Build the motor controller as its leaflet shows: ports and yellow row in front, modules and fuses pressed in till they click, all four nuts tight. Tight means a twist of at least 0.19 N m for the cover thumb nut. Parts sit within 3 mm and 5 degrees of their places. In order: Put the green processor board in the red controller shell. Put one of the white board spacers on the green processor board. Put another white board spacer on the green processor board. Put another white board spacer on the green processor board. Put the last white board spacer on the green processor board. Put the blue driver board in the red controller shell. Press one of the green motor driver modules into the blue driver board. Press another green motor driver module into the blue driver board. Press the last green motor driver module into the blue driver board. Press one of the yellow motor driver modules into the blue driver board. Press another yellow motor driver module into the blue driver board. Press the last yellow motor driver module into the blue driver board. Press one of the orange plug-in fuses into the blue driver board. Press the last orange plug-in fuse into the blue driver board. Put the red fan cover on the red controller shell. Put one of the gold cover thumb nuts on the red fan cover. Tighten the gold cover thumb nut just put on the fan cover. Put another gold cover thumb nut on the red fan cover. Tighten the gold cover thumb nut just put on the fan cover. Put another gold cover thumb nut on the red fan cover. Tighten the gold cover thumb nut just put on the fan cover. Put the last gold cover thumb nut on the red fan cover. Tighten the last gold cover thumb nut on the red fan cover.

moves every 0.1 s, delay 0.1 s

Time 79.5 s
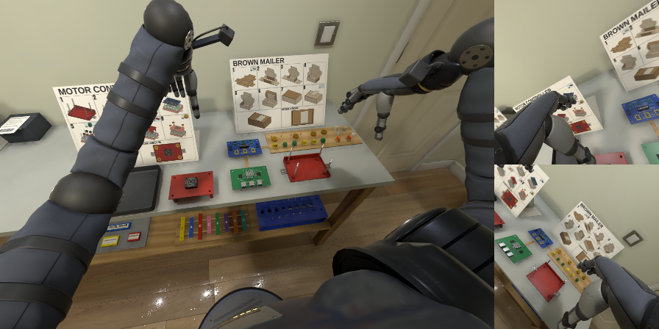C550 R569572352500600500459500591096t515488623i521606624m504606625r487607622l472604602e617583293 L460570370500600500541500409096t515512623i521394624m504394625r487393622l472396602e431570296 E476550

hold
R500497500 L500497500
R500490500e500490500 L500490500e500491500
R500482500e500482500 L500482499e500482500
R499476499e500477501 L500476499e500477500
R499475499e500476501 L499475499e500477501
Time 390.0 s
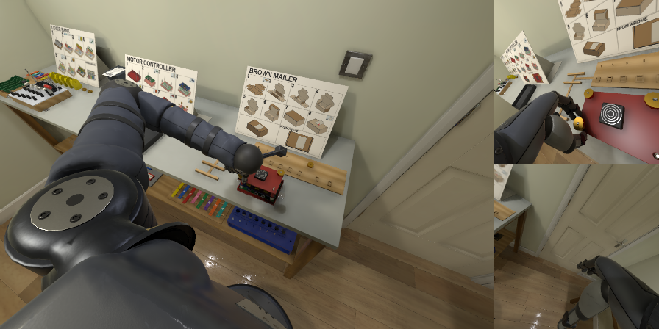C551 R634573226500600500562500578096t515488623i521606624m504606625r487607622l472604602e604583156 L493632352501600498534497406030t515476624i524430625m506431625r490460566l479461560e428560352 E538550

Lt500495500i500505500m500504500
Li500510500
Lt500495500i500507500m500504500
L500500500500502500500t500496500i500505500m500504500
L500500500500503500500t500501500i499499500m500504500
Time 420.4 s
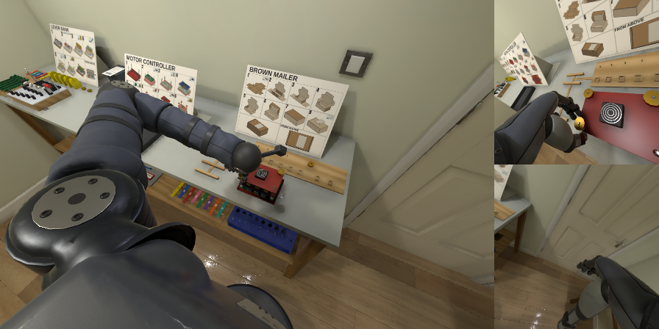C551 R634571226500600500562500578096t515488623i521606624m504606625r487607622l472604602e604582156 L493631352501600498532497405030t515476625i524431625m507430625r490460566l479461560e426561351 E538550

L501500500500502500500t500494500
L500500500499503500500t500494500i500505500m500506500
L499500500500504500500t500499499i500505500m500501499
L500500500500508500500t501491497i499503499m499505498
L500500500500526500500t502476491i498509497m499511495r500500498l501500498
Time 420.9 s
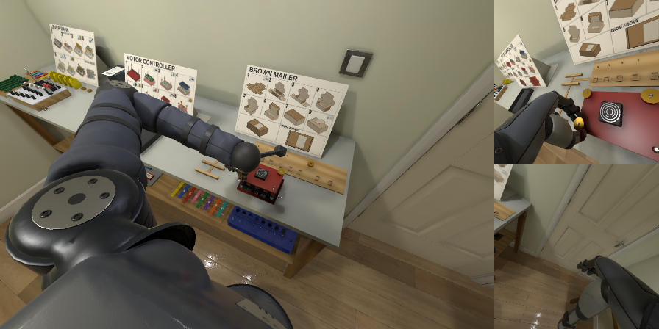C551 R634571226500600500562500578096t515488623i521606624m504606625r487607622l472604602e604582156 L493631353501600497528497404020t515471625i524436626m507435626r490460566l479461560e425560350 E538550

L500500500500544500500t503468487i498514495m499515494r500500497
L499499500500552500500l501500497
L498499500500554499500t503466485i498515494m499516493r500500497l501500497
L499499501500550499500t503464482i497517493m499518491r500500497
L499499501500545499500t502465483l500500497
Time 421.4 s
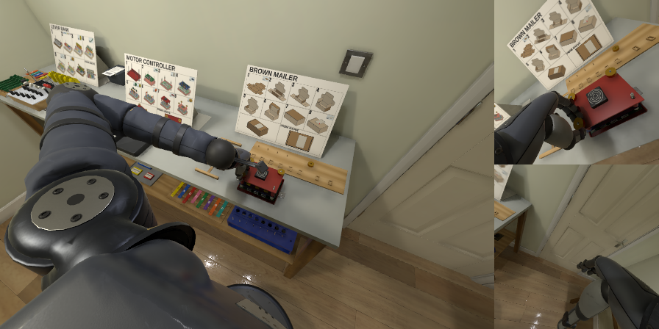C551 R634571226500600500562500578096t515488623i521606624m504606625r487607622l472604602e604582156 L493631352498600497456496410016t517468624i524437625m506436625r491460563l479461557e407556340 E538550

L499499501500541499500t501468485i497516494m500516492r500500497
L499498501500536499500t501469486i498515494m500516493l500500498
L500499501500533499500t500471487i498514494m500515493r499499497l500499498
L500499501500532499500t499473488i498514495m500514494
L500498502500532500500t499473489i498512496
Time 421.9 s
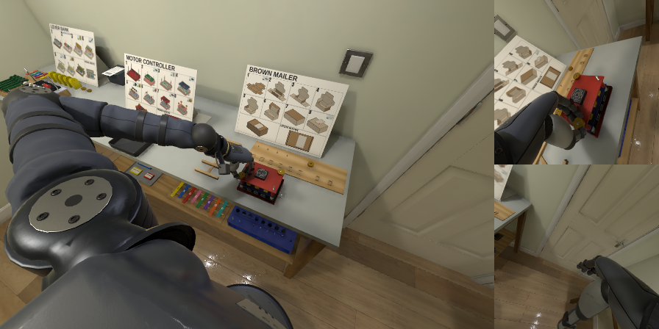C551 R634571226500600500562500578096t515488623i521606624m504606625r487607622l472604602e604582156 L493631352497600499408496462015t517467624i524437625m505437625r491460559l479461553e398554332 E538550

L500499502500533500500t499474489r500499499l500499499
Re500500500 L501499502500534500500m501514494r500499499e511497511
L501498502499537499500
L501498502499541500500
L501499501499546500500t498475490m499514494r500499499l500499499
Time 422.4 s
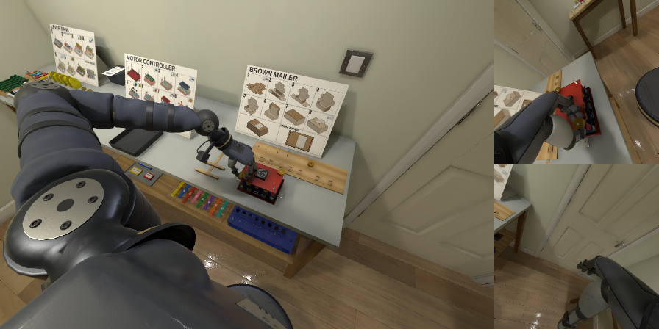C551 R634571226500600500562500578096t515488623i521606624m504606625r487607622l472604602e604582156 L493631353497600501403497523016t517467624i524437625m507436625r490458557l478459552e402553337 E538550

L502499501500551500500
L502498500500554500500e539502525
L502498500499555500500r500499499
L502499500499555500500t498474489e544498522
L502499499500555501500i498514495
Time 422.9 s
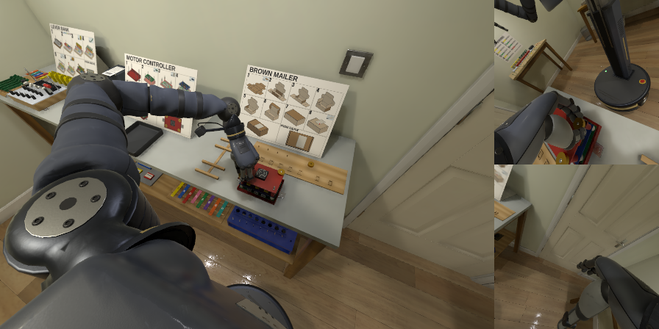C551 R634571226500600500562500578096t515488623i521606624m504606625r487607622l472604602e604582156 L493632353499600503459497591016t517468624i524437625m506436625r490458556l478458551e419555348 E538550

L502498499500555501500t498472488m500514494
L501498499500555501500i497515495e539499512
L501498499500547501500t495471488
L501498499500527501500
Lt492472488
